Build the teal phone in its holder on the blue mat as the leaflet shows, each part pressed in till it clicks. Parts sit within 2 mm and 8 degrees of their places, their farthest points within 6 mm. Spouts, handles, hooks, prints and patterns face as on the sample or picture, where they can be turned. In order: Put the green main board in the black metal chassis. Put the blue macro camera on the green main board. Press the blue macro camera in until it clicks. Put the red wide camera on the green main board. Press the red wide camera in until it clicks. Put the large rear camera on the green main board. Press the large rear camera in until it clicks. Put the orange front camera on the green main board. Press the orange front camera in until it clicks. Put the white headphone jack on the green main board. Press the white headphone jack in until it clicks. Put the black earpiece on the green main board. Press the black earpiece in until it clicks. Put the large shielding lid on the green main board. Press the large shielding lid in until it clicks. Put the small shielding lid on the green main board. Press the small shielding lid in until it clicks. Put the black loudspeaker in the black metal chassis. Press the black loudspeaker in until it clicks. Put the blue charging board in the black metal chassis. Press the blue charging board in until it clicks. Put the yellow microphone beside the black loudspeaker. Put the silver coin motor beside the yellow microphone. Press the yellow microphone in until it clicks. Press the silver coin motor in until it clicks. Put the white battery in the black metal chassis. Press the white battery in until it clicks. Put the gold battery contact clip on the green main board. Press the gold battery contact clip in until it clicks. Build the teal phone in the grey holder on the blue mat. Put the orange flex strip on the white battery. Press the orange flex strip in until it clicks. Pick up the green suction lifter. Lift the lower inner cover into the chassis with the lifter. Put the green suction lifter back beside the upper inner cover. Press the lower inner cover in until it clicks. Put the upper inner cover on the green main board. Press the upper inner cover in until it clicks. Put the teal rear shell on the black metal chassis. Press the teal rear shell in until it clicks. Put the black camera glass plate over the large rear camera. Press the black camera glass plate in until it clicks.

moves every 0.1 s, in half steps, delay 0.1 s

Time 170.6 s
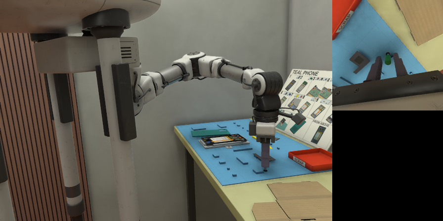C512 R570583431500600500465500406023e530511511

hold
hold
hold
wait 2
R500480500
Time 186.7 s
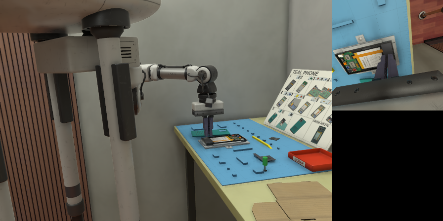C512 R538579494500600500401500483005e459517538

hold
R500500500
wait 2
R500508500
R500520502
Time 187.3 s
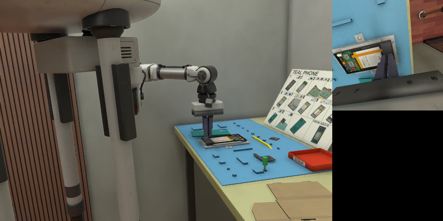C512 R538579494500600500401500484005e459517538

R500526502
R500520500
R500512500
hold
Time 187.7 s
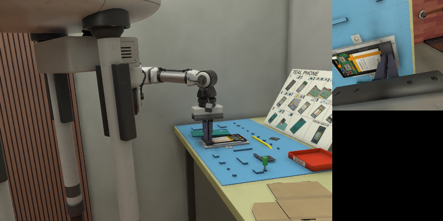C512 R538583495500600500401500484005e460520539

hold
R500516500
R500528500
R500534500
R500536500
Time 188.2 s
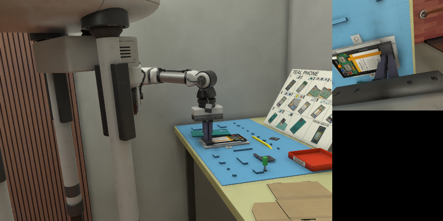C512 R538583495500600500401500484005e459520539

R500520500
R500506500
R500504500e496494501
R500502500
